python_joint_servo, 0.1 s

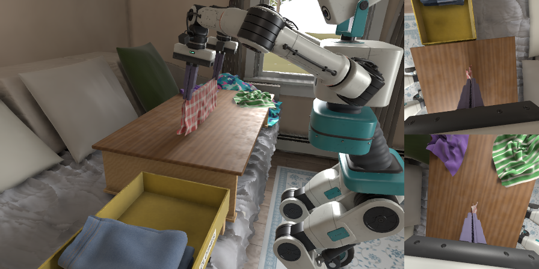R joints 112 32 -96 79 -80 93 -44, 561 -180 927, 17 0 -99, -99 -2 -17, 2. L joints 119 31 -107 81 107 -87 138, 553 179 927, 17 1 -99, 99 1 17, 2. Torso joints 203. Base. Camera 193 1060 1184, 30 -87 -39, -94 -33 2
right.servo_j([1.958, 0.550, -1.677, 1.377, -1.389, 1.614, -0.770])
right.gripper.move(0.002)
left.servo_j([2.080, 0.537, -1.859, 1.412, 1.870, -1.522, 2.409])
left.gripper.move(0.002)
torso.move(0.203)
base.move(0.000, 0.000, 0.000)

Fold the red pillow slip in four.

right.gripper.move(0.000)
left.gripper.move(0.000)
